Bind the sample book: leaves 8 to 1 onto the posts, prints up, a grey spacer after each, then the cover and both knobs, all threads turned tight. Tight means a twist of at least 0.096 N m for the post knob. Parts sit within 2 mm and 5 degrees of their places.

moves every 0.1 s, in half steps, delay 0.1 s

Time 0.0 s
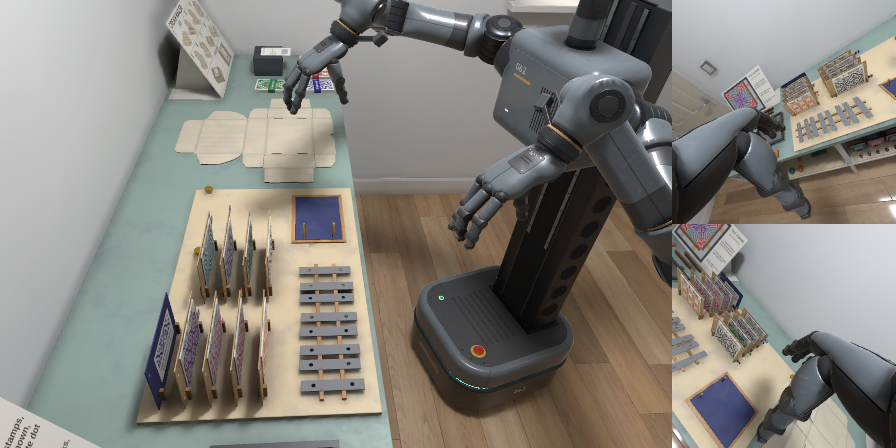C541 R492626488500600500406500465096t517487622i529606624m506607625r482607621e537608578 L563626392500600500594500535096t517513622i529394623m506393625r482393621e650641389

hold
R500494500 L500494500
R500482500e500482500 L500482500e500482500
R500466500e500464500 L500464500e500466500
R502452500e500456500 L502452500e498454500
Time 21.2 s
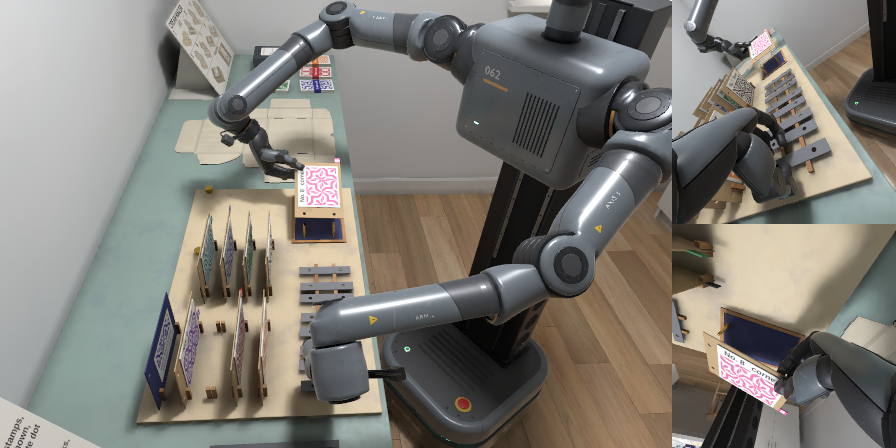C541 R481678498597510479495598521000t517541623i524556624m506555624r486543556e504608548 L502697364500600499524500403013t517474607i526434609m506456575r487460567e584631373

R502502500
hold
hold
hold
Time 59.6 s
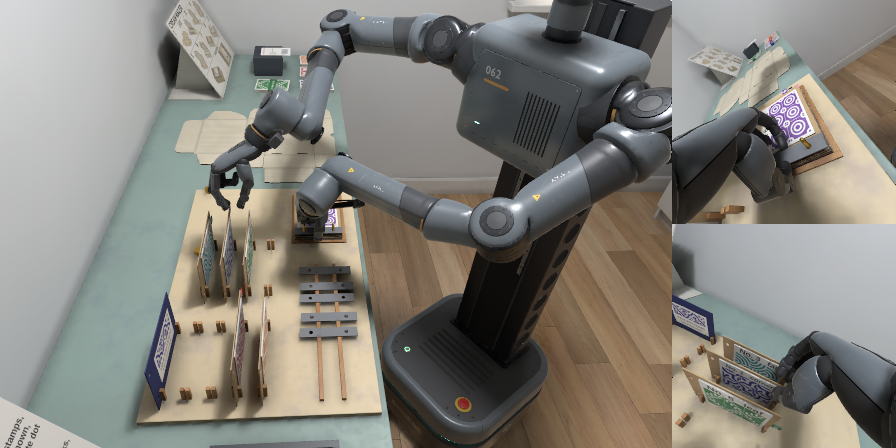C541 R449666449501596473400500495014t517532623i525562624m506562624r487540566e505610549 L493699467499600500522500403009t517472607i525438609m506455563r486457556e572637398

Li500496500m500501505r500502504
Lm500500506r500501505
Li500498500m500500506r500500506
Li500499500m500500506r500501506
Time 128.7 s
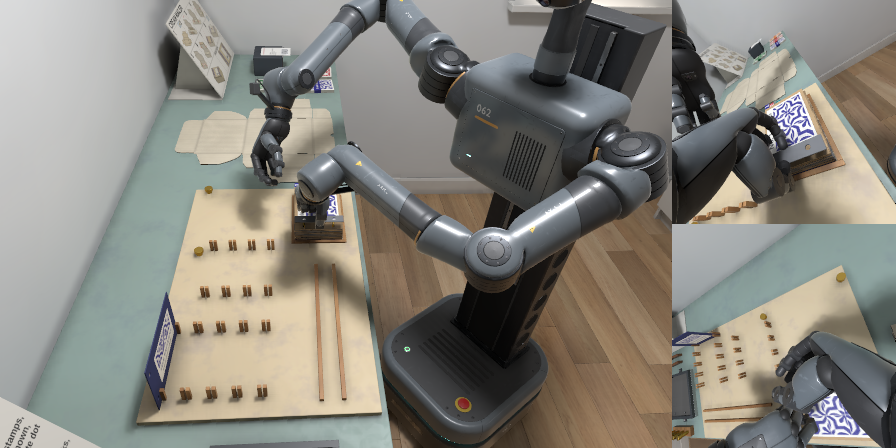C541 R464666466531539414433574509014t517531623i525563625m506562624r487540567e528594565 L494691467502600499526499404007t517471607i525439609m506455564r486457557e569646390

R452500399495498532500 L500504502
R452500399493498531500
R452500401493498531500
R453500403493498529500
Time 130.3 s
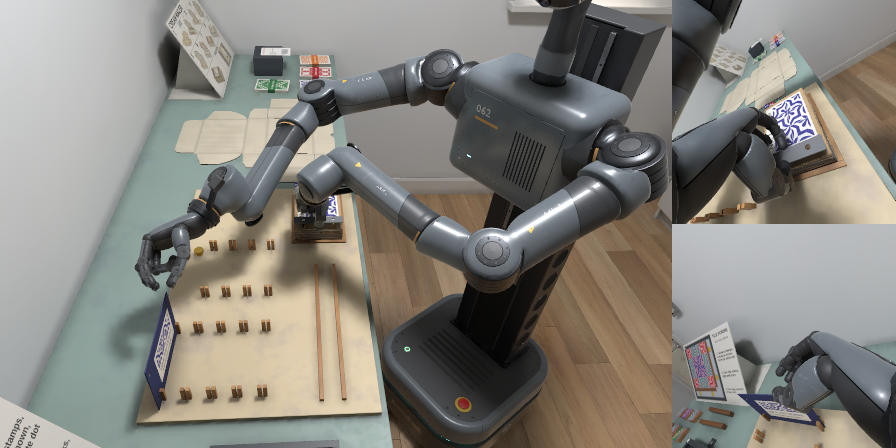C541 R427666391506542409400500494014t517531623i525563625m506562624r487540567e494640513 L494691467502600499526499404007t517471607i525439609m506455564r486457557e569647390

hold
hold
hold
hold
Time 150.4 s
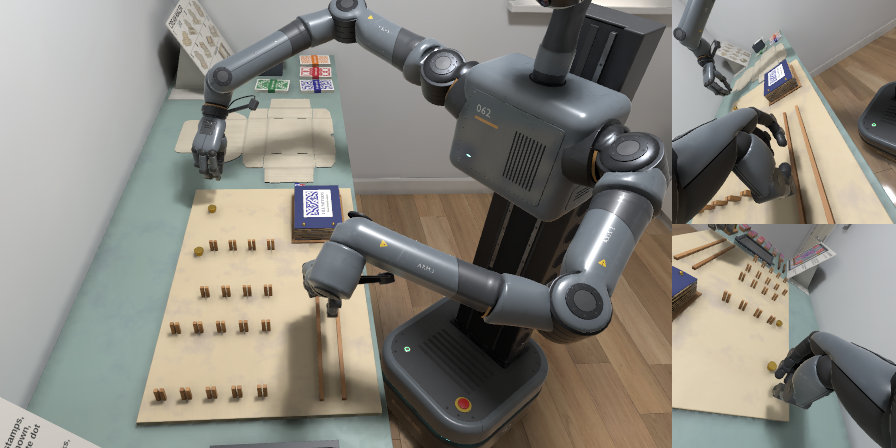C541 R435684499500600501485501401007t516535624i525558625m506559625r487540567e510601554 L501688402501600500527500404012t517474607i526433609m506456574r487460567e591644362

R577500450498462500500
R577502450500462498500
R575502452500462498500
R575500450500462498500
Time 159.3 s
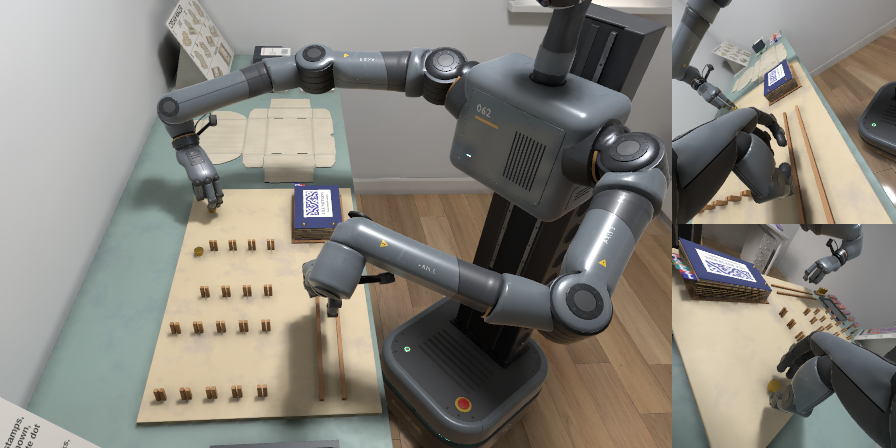C541 R426694489501600500556500417031t516523624i526570625m506571625r487540567e491620518 L501688402501600500527500404012t517474607i526433609m506456574r487460567e591644362

hold
R500504500
R500510500
R500520500502498500500
R500528500t500505500i500496500m500497500
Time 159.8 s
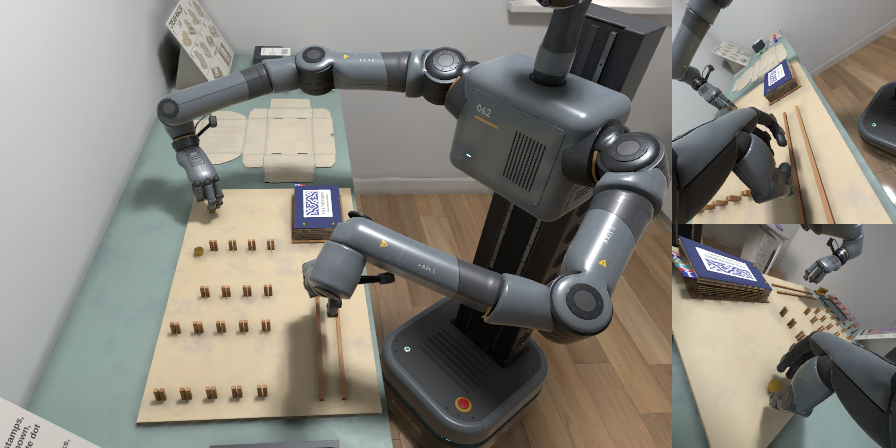C541 R426697489501600501556500417031t516523624i526570625m506571625r487540567e491622516 L501688402501600500527500404012t517474607i526433609m506456574r487460567e591644362

R500526500t500508500i499490500m500491500
R500516500i499494500m500489500
Rt500506500i499493500m500494500
R500502500t500502499i500497499m500499499
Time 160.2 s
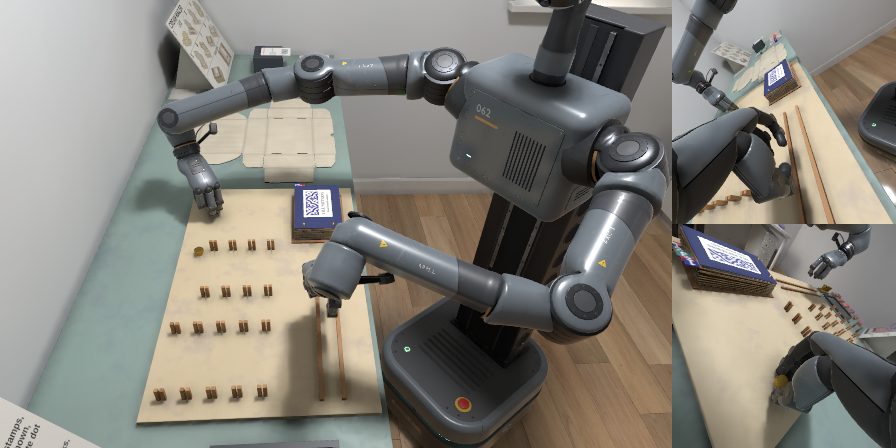C541 R426700489501600501557501418016t516530624i525563625m506561625r487540567e490625514 L501688402501600500527500404012t517474607i526433609m506456574r487460567e591644362

Rt501509497i500494498m500497498r500500499
Rt502516495i499492497m500494497r500500497
Rt502518494m500494497
Rt503520493i499491497m500493497r500500497
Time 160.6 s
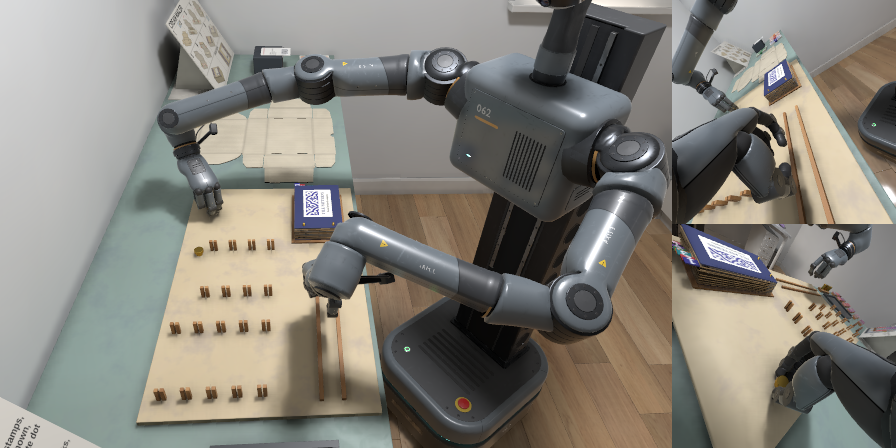C541 R426700489501600501557501418012t516532623i525561625m506560624r487540564e490625513 L501688402501600500527500404012t517474607i526433609m506456574r487460567e591644362

Ri499490497m500492497r500500497
Rr500500497
R500494500i499489496r500500497
R500484500r500500497
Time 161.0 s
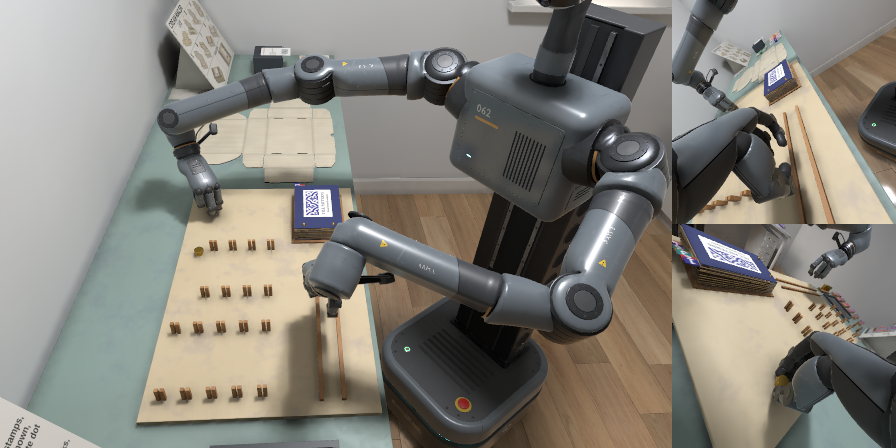C541 R426700489501600501557500418012t516532623i525561625m506560624r487540561e490625514 L501688402501600500527500404012t517474607i526433609m506456574r487460567e591644362

R500458500
R504434499t503517495i499490497m500493497r500501498
R513430496500496500500
R526442490500488500500e508456538
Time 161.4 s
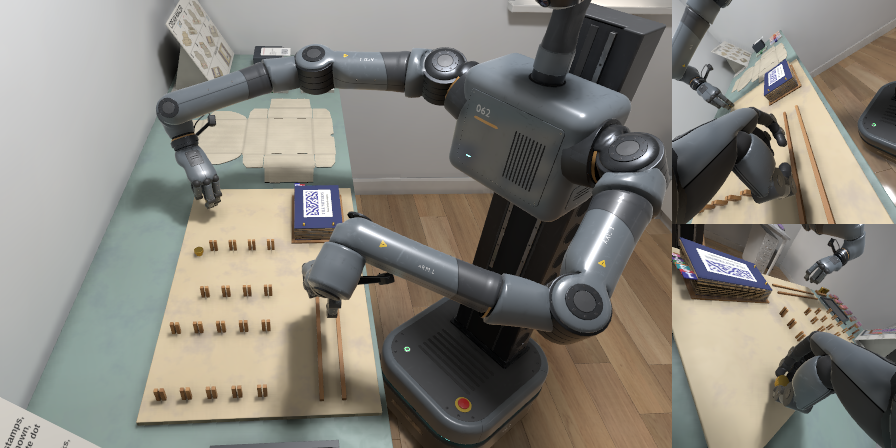C541 R426690488500600501557501418012t516532623i525561625m506560624r487541558e491617522 L501688402501600500527500404012t517474607i526433609m506456574r487460567e591644362

R548468482500478498500t502516495i499490497r500501499e512460536
R569488475498468498500t502515495i499491497m500494497
R580496471498464498500r500501499
R580498471500464500500t502514496r500501499
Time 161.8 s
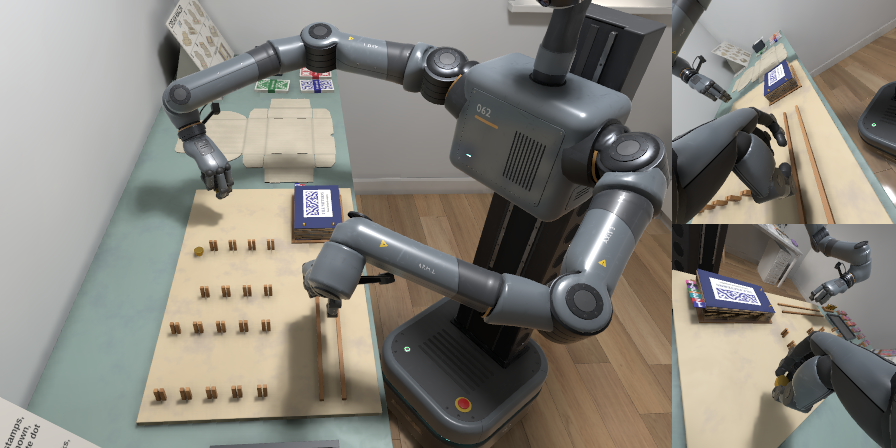C541 R440684483501600501574500433012t516532623i525561625m506560624r487542557e494609530 L501688402501600500527500404012t517474607i526433609m506456574r487460567e591644362

R580500469500462500500
R580500469500462498500
R580500469500464498500i499492497e507484509
R580500469500464498500m500495498
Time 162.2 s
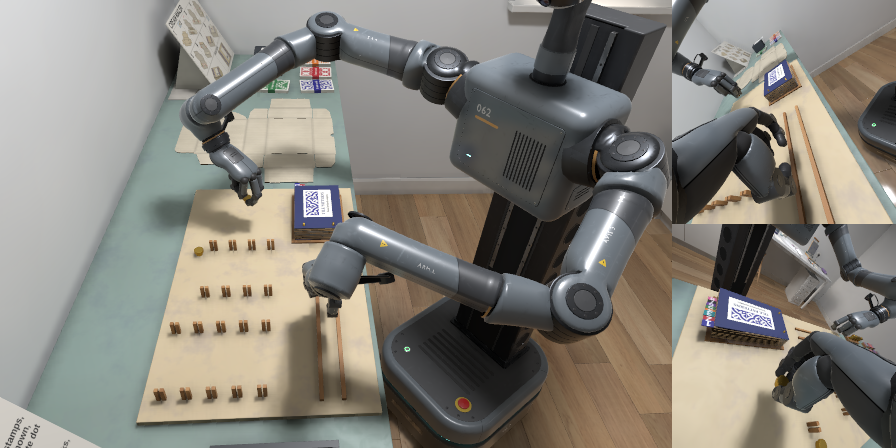C541 R456684477500600501588500453012t516532623i525561625m506560624r486543556e497606535 L501688402501600500527500404012t517474607i526433609m506456574r487460567e591644362

R582500469498462498500
R582500469498462498500
R580500471500464500500t503515495m500494497
R576500472500464500500
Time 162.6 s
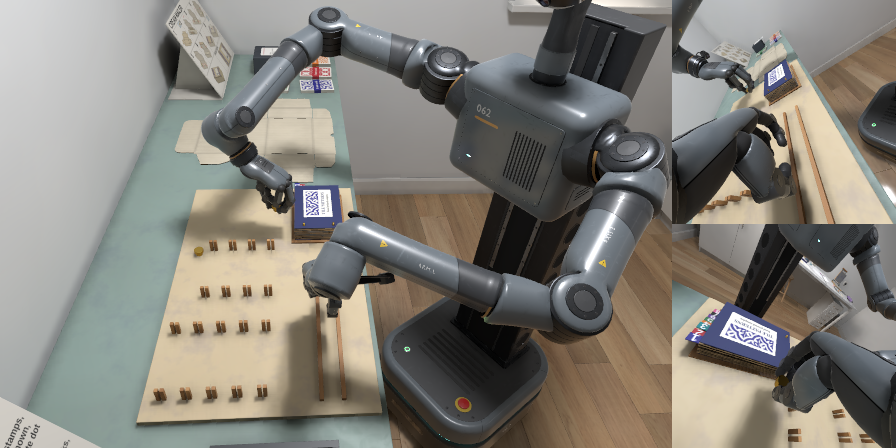C541 R475684469500600501599500483012t516532623i525561625m506560624r486543556e497605535 L501688402501600500527500404012t517474607i526433609m506456574r487460567e591644362

R561504476500464498500
R543510483500466498500t502516495i499491497e490500476
R522510491500476500500i499490497
R507506497500480500500t502517494m500493497
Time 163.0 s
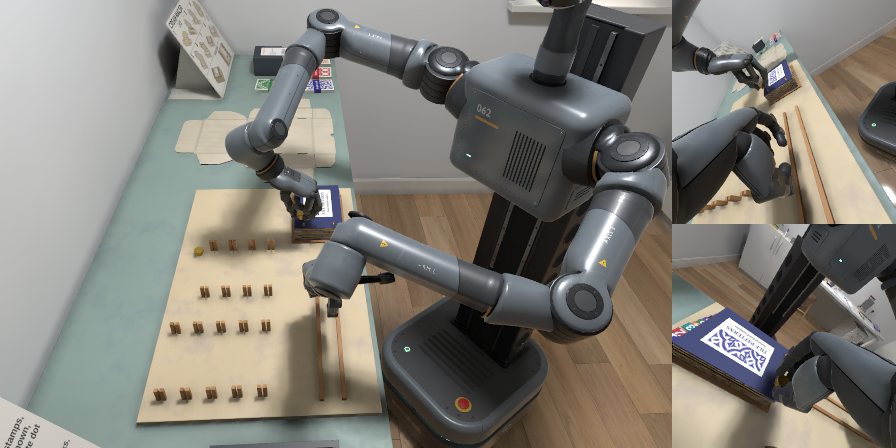C541 R485686465500600501600500506012t517532623i525561625m506560624r486543556e496605532 L501688402501600500527500404012t517474607i526433609m506456574r487460567e591644362

R502502500500454498500
R500500500500424500500
R498500498500410500500
R498500498500406500500e488506462
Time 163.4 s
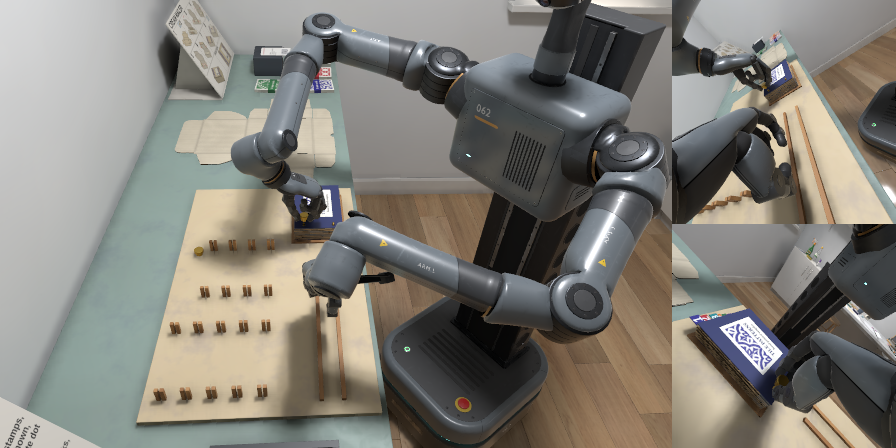C541 R485686465500600501589499546012t516533623i525561625m506560624r486543556e493607525 L501688402501600500527500404012t517474607i526433609m506456574r487460567e591644362

R500500498500406500500
R500500500500406502500e495498479
R500500500500406502500
R502498500502410500500
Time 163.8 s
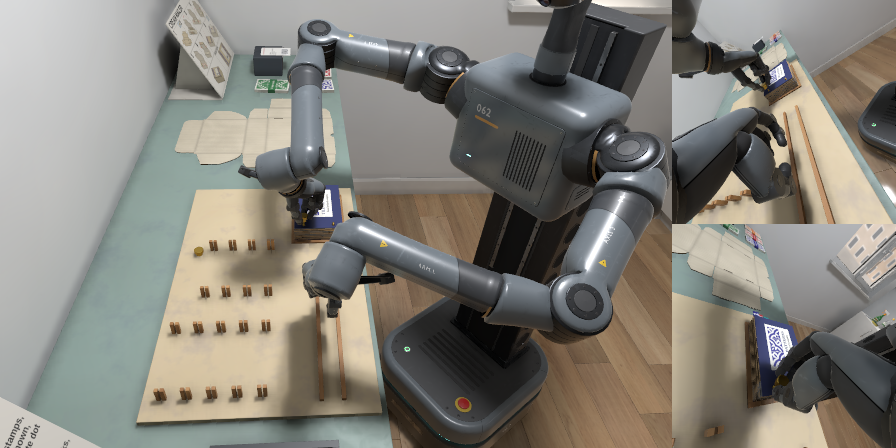C541 R485686465500600501529499596012t516533623i525561625m506560624r486543556e492607520 L501688402501600500527500404012t517474607i526433609m506456574r487460567e591644362

R502500500502434500500
R502500500500462502500
R500500500500484502500
hold
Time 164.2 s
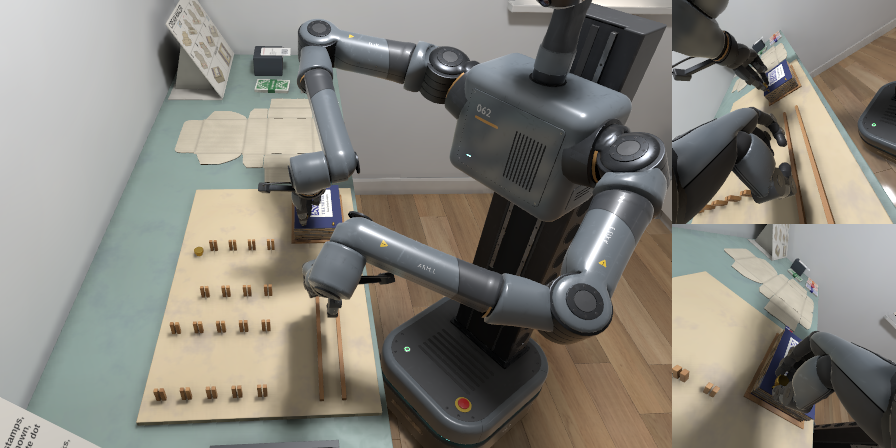C541 R485686465499600501495499600012t516533623i525561625m506560624r486543556e492607521 L501688402501600500527500404012t517474607i526433609m506456574r487460567e591644362

hold
hold
R500500500500500500500
R500500500500498500500t502516495
R500504500
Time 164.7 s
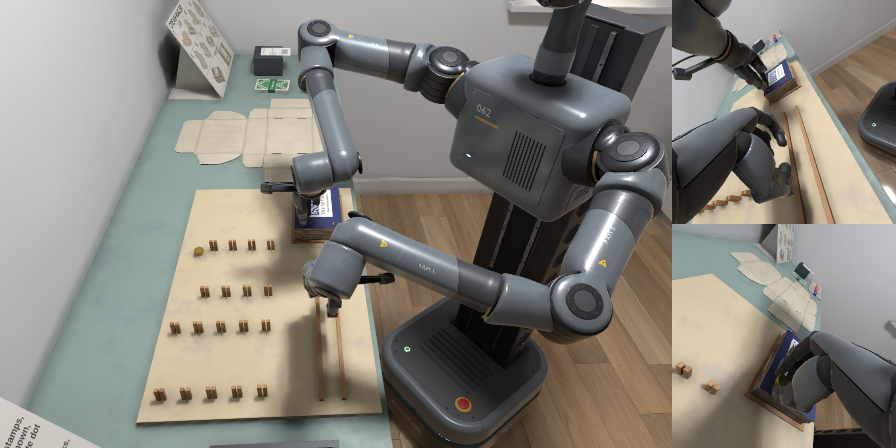C541 R485686465499600501494499600012t516532623i525561625m506560624r486543556e492607521 L501688402501600500527500404012t517474607i526433609m506456574r487460567e591644362

R500508500
R500510500
R502510500
R502508498
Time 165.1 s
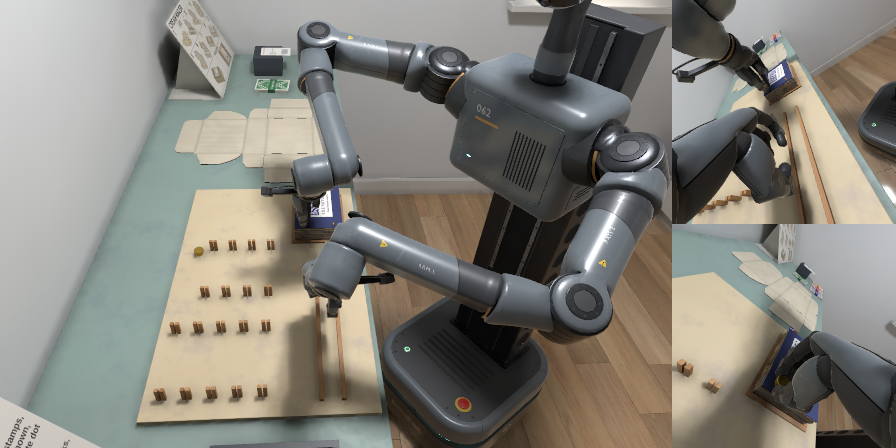C541 R485688465499600501494499600012t516532623i525561625m506560624r486543556e492608520 L501688402501600500527500404012t517474607i526433609m506456574r487460567e591644362

R500504498500502500500e499498494
R500502500500518500500e499496494
R500500502500538500500
R500500502498568500500
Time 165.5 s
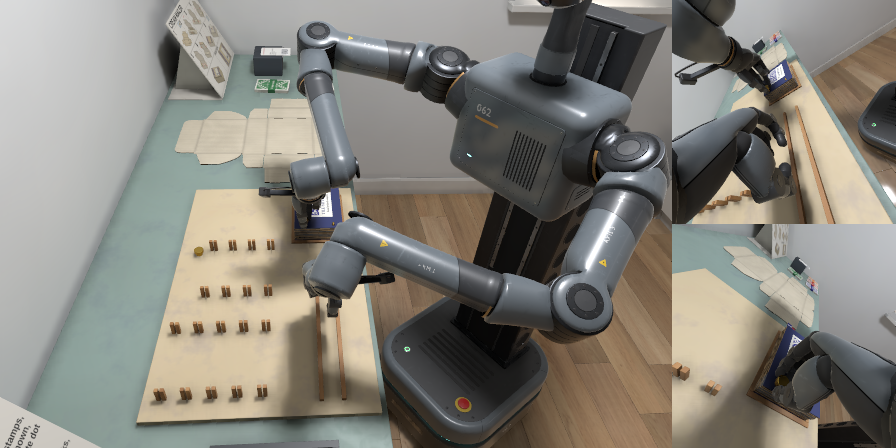C541 R485689465499600501515499599012t516532623i525561625m506560624r486543556e491608519 L501688402501600500527500404012t517474607i526433609m506456574r487460567e591644362

R500500502498594500500
R500500502500604500500e502500511
R500500500500606498500
R500500500500606498500t503515496m500494498
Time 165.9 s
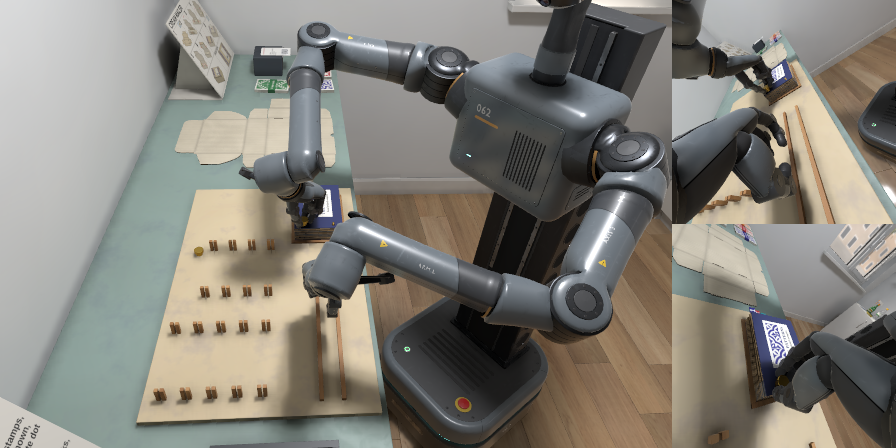C541 R485689465500600502574499567012t516532623i525561625m506560624r486543556e492609522 L501688402501600500527500404012t517474607i526433609m506456574r487460567e591644362

R502500500498608500500e515490547
R502500500498606500500
R502500500500606500500
R502500500500606500500
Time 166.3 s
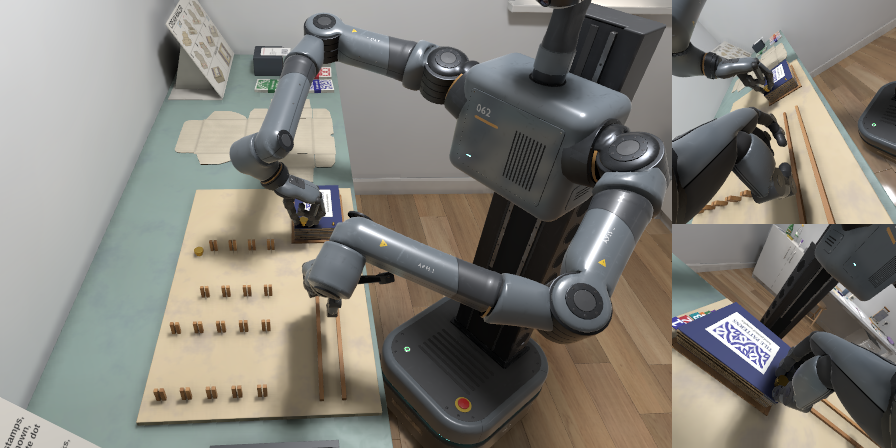C541 R486689465500600502598500481012t516532624i525561625m506560624r486543556e496606534 L501688402501600500527500404012t517474607i526433609m506456574r487460567e591644362

R502500500498606500500t503514496i499492497m500495498e541474570
R502500500498606500500
R502500500500606500500t503513496
R502500500500602500500
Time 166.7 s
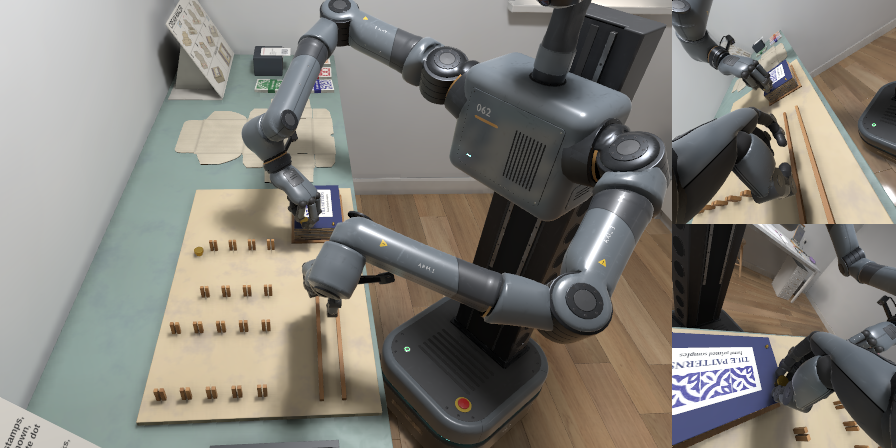C541 R486689465501600502554501416012t516532624i525561624m506560624r486543556e507601549 L501688402501600500527500404012t517474607i526433609m506456574r487460567e591644362

R500498502500596500500
R502498500498564500500
R502498500498524502500t502514495
hold
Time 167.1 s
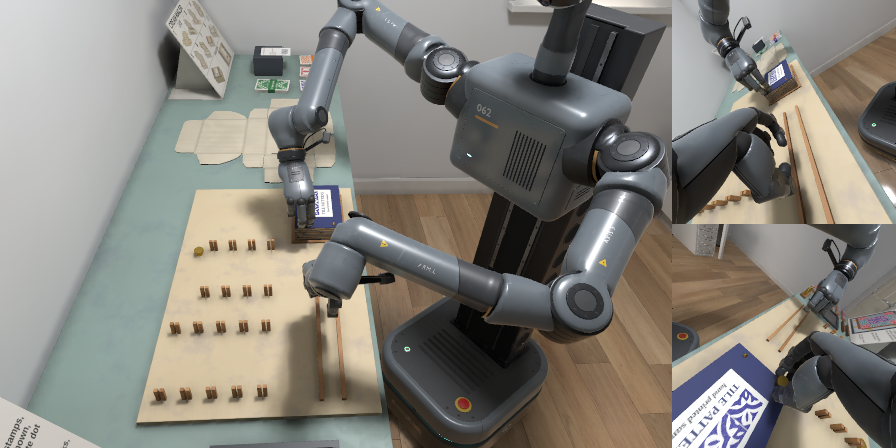C541 R486689465501600500519500402012t516532623i525561624m506560624r486543556e514597556 L501688402501600500527500404012t517474607i526433609m506456574r487460567e591644362

hold
Rt503515495i499491497m500494497
R500498500500500500500t502510497i500494498m500496498
R498500502500506500500t500502500i500499500m500499500
Rt500499500i500501500m500501500
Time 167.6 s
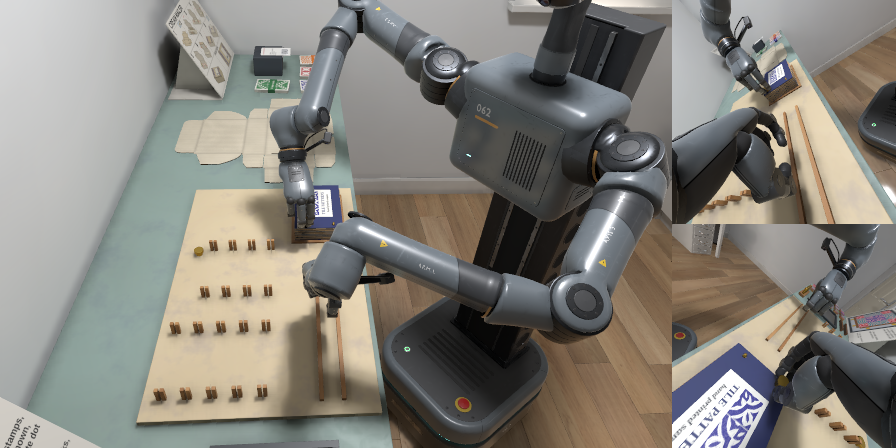C541 R486689465501600500517500401013t516531623i525561625m506561624r486543556e515597557 L501688402501600500527500404012t517474607i526433609m506456574r487460567e591644362

R498498502500490502500t500499500i500501500m500501500
R498500502502466502500t500498500i500502500m500502500
R498500502502430500500t500497500i500502500m500502500
R498500500500404498500t500496500i500503500m500504500e446520446
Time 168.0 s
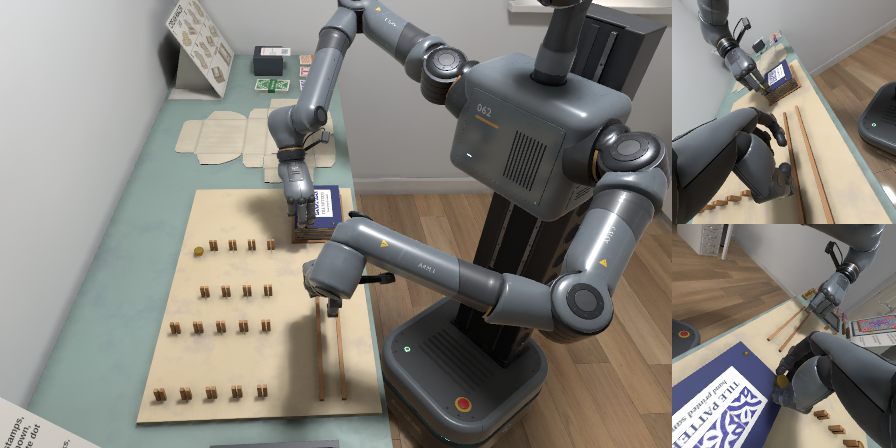C541 R485689466499600501534501406018t516530623i525565625m506563624r486543556e511599553 L501688402501600500527500404012t517474607i526433609m506456574r487460567e591644362

R500500498500394498500i500502499m500504499
R500498498500392500500t500499500
R500498498502392500500m500501500r500499503
R500500498502390500500r500498506e456522424
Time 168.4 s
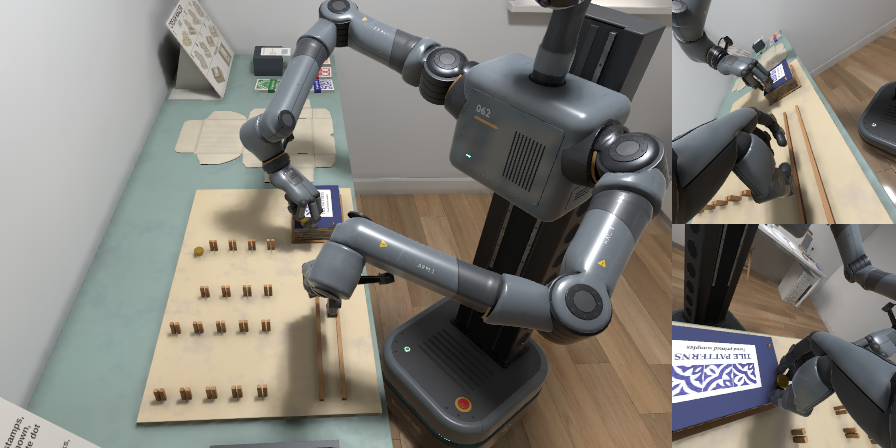C541 R485689466500600500595500468024t516527623i525567624m506567624r486542557e499605539 L501688402501600500527500404012t517474607i526433609m506456574r487460567e591644362

R500500498502390500500t501499500r500497507
R498500498502392500500r500499506
R500500498502392500500r500500504e479510442
R500500498502392500500r500500503
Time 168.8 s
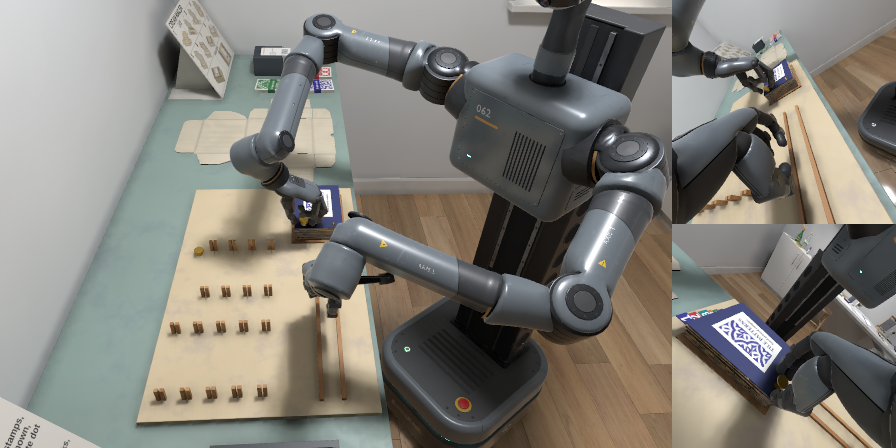C541 R485689465500600500592500539025t517526623i525567624m506567624r487540564e493608525 L501688402501600500527500404012t517474607i526433609m506456574r487460567e591644362

R500500498502392502500r500500502
R500500498502392502500e494500475
R502500498502392502500
R502500498502404502500t500503500i500498500m500497500
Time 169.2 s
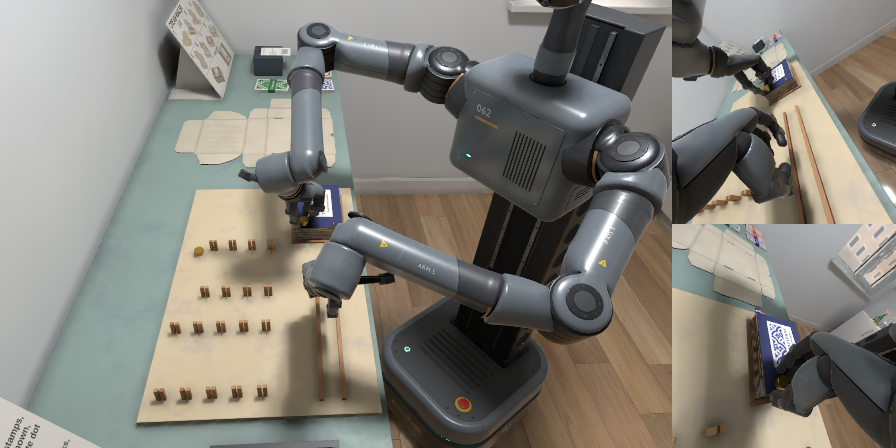C541 R485689465500600501535499594025t517526623i525567624m506567624r487540567e491608520 L501688402501600500527500404012t517474607i526433609m506456574r487460567e591644362

R502500500502438502500t500505500i500497500m500496500
R502500500500472502500i500496500m500496500
R500500500500498500500t500504500i500496500m500496500
R500500500500524500500t500503500i500496500
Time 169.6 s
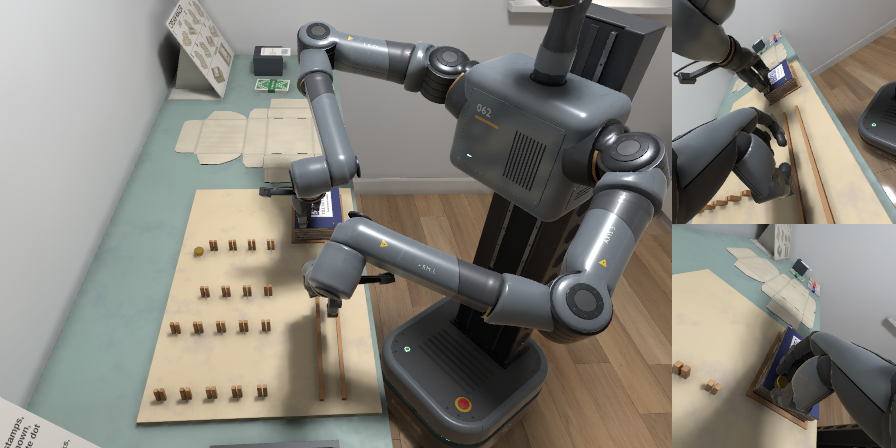C541 R485689465500600501497499600017t517530623i525564624m506563624r487540567e492609520 L501688402501600500527500404012t517474607i526433609m506456574r487460567e591644362

R500500500500562500500t500502499i500501500m500499500e499496494
R500502500500594500500t501507497i500499499m500497498r500500498
R498500502500606500500t501512496i500496498m500495497r500500497
R498500502500608500500i500494499r500500497
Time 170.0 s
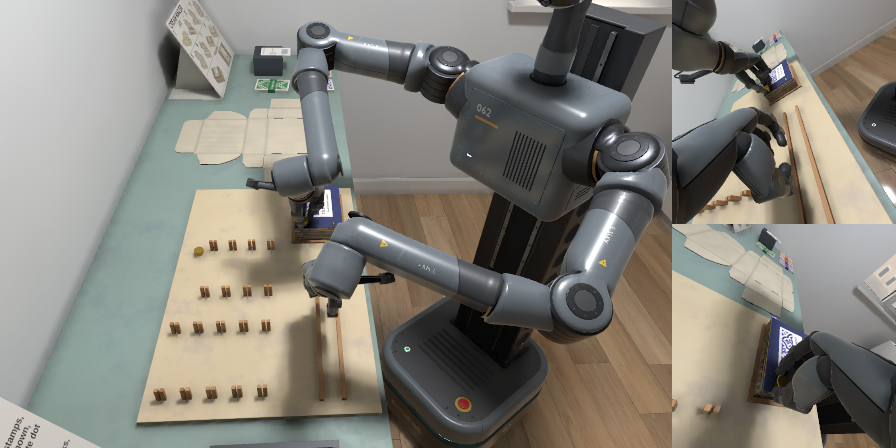C541 R485689465500600501556499583013t517533622i525563624m506562624r487540565e492609520 L501688402501600500527500404012t517474607i526433609m506456574r487460567e591644362

R499500504500610500500m500495498r500500497e509490532
R499498504500608500500r500500497
R502500502500608500500t502511497i500494498m500494498r500500497
R502500502498610500500t503511497r500500497
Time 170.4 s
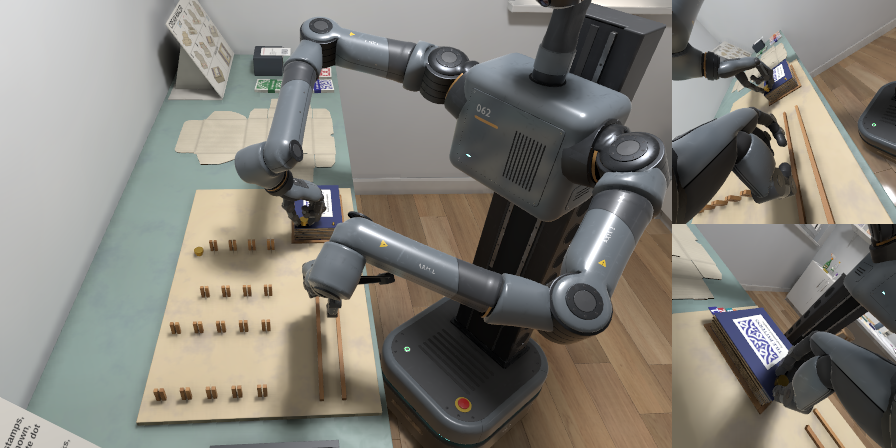C541 R485689465500600502599500516012t516533622i525562624m506561624r487540561e494607530 L501688402501600500527500404012t517474607i526433609m506456574r487460567e591644362

R502500502498608500500
R500500502498606500500r500501497
R500500502498608500500e549468571
R502500502500608502500
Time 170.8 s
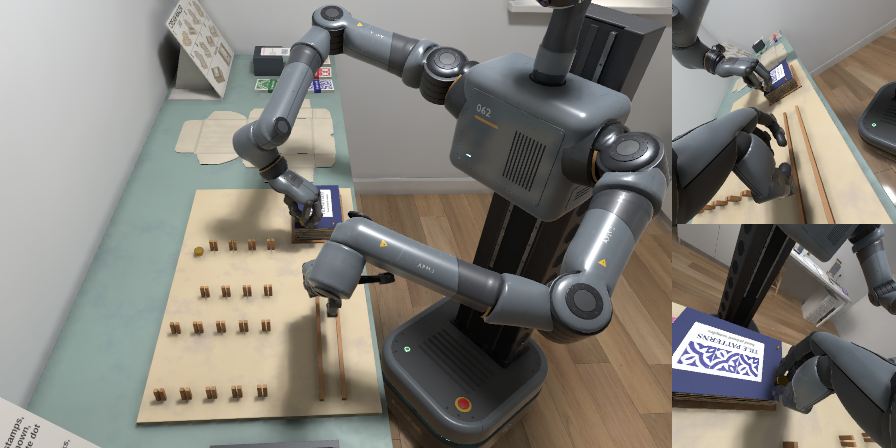C541 R485689465500600501579500439012t517533623i525562624m506561624r487541558e503602545 L501688402501600500527500404012t517474607i526433609m506456574r487460567e591644362

R502502502500608502500r500501499
R502502502498596500500t501507498i500496499m500497499
R502500502498562500500t500502500i500499500m500499500
R500500500498528502500t500499500i500501500m500501500r500499501
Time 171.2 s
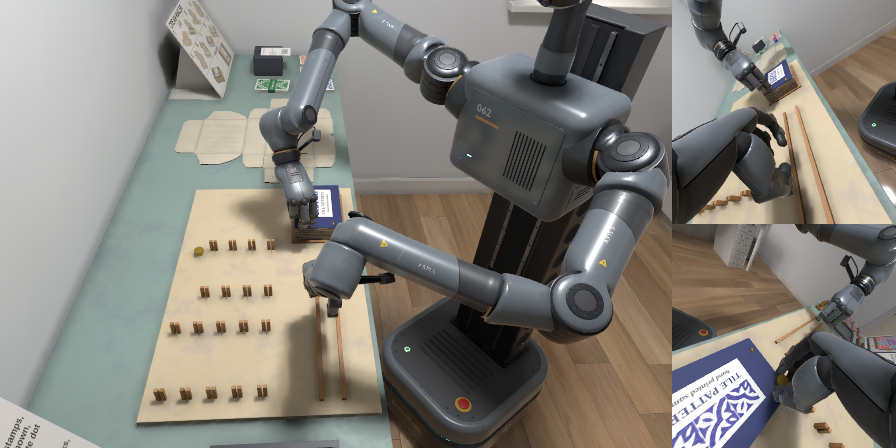C541 R486689466500600501527501404012t517533623i525563624m506561624r487542557e514598556 L501688402501600500527500404012t517474607i526433609m506456574r487460567e591644362

R500502500498502502500t500499500i500501500m500501500
R500500502500476500500t500498500i500502500m500502500
R498500500502436500500t500498500i500502500m500503500
R498500498502406500500i500502500
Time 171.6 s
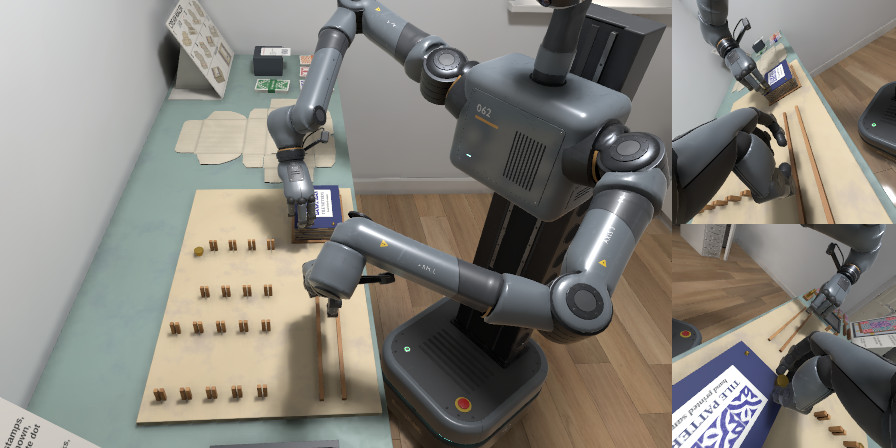C541 R485689466500600501534501406017t517531623i525565625m506564624r487541558e511599553 L501688402501600500527500404012t517474607i526433609m506456574r487460567e591644362

R500500498500394498500e442524436
R500500498500390498500t500499500m500501500r500500502
R498498498500390500500t500498500m500502500r500499505
R500498498502392500500t500497500r500499506e457522426
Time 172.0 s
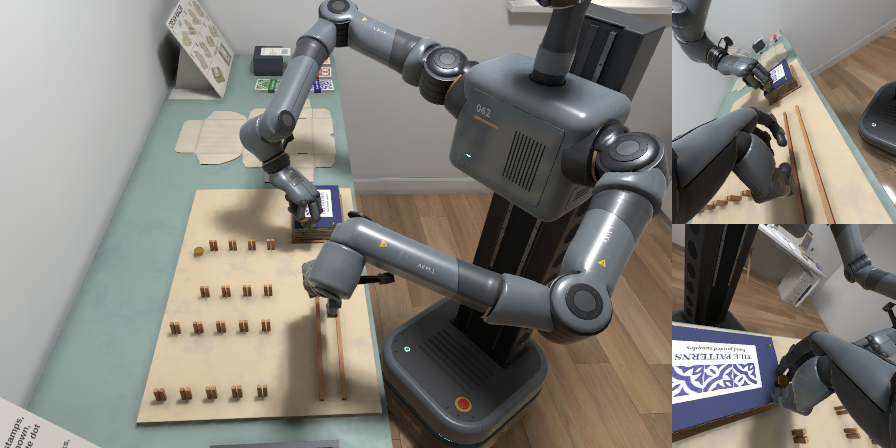C541 R485689465500600500591500459020t517529623i525567624m506566624r487541559e499605539 L501688402501600500527500404012t517474607i526433609m506456574r487460567e591644362

R500500498502392500500i500501500r500500506
R498500498502392500500r500500504
R498500498502392502500e479512442
R500500498502392502500r500500501
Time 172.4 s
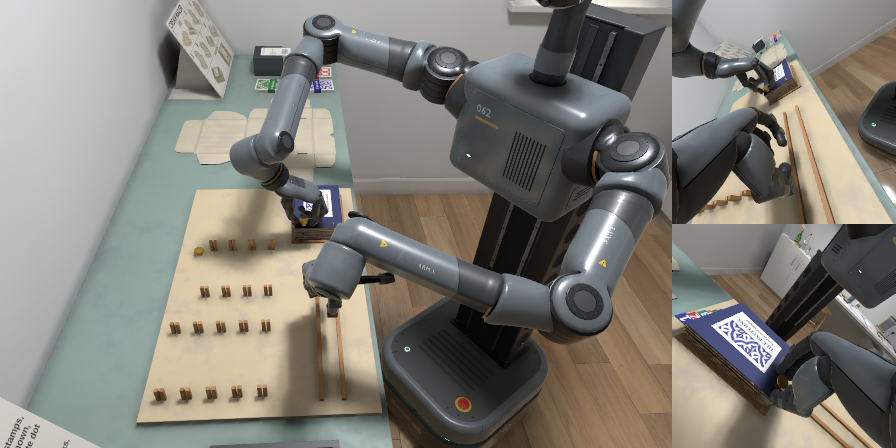C541 R485689465501600500588499548024t517527623i525568625m506567624r487540566e493608525 L501688402501600500527500404012t517474607i526433609m506456574r487460567e591644362

R500500498502392502500e490502462
R500500498502392502500
R500500498502392502500
R502500500500402502500t500502500i500497500m500497500e500496498
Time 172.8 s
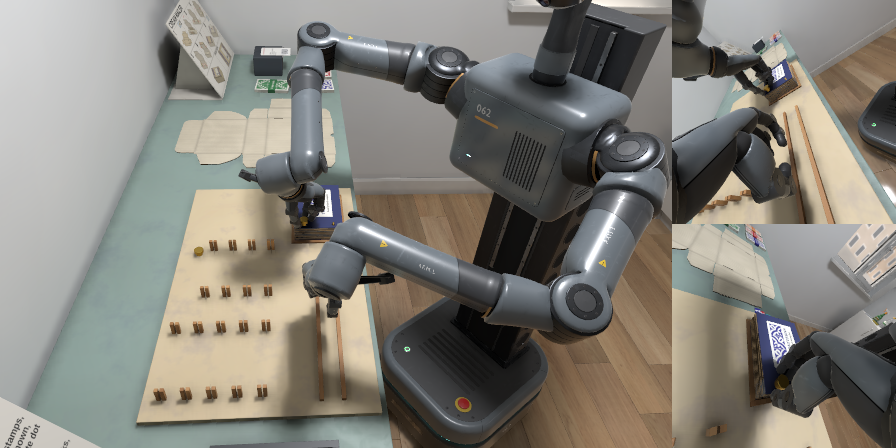C541 R485689465500600501535499594024t517527623i525568625m506567624r487540566e491609520 L501688402501600500527500404012t517474607i526433609m506456574r487460567e591644362

R502498500500436502500t500503501i500496500m500496501
R502498500502472502500i500495500m500496501
R500500500502498500500t500503500i500495500m500496500
R498502498500524500500t500501500i500499500m500499500
